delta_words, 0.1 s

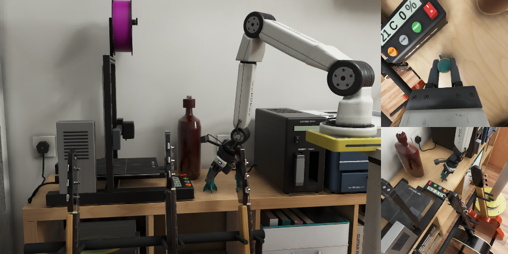R 69 358 1232, -50 84 23, 42 0 91, 20. Camera 406, 0 15 99, 100 0 0

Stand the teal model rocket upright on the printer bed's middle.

R up 8 close 5
